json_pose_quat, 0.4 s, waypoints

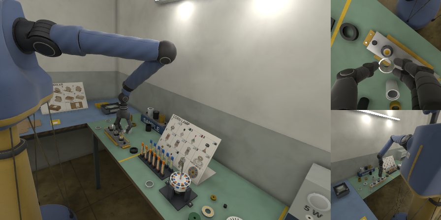R 328 -562 97, 0 -1 -100, 41 91 -1, 36, tips 0 -29 177, 15 29 178, -15 28 178. Base. Camera -833 -720 730, 93 -12 -36, -9 -99 10
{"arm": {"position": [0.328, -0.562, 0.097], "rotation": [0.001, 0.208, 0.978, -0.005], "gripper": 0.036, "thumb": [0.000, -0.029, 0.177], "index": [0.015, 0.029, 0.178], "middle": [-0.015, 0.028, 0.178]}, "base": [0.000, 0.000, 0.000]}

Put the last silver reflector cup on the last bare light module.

{"arm": {"position": [0.316, -0.557, 0.095], "rotation": [0.001, 0.209, 0.978, -0.004], "gripper": 0.021, "thumb": [0.000, -0.025, 0.175], "index": [0.015, 0.027, 0.177], "middle": [-0.015, 0.025, 0.177]}}
